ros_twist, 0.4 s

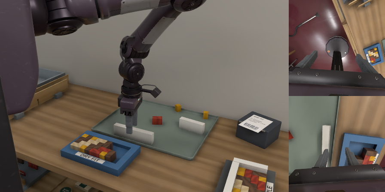R 196 -474 943, 0 1 -100, -70 72 0, 47. L 374 41 1256, 0 0 -100, 0 -100 0, 110. Base. Camera -606 -36 1470, 78 -48 -41, -52 -86 1

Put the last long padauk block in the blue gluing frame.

right_twist: {linear: {x: 0.133, y: -0.259, z: -0.005}, angular: {x: -0.01, y: 0.01, z: 0.47}}
right_gripper: {position: 0.047}
left_twist: {linear: {x: -0.001, y: 0.001, z: 0.000}, angular: {x: 0.00, y: 0.00, z: 0.00}}
left_gripper: {position: 0.110}
cmd_vel: {linear: {x: 0.000, y: 0.000}, angular: {z: 0.000}}
